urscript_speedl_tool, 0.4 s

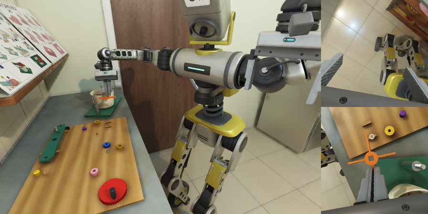R -293 309 811, 4 92 -38, -99 0 -12, 2. L 257 132 339, 0 100 0, -67 0 74, 110. Base. Camera 441, -1 44 90, 100 3 0

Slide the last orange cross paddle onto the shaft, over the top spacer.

speedl(in_tool([-0.145, 0.074, -0.176, -0.07, 0.00, 0.20]), a=5) # right
rq_move(255) # right
speedl(in_tool([0.000, 0.000, 0.000, 0.00, 0.00, 0.00]), a=5) # left
rq_move(0) # left
set_base([0.000, 0.000, 0.000])
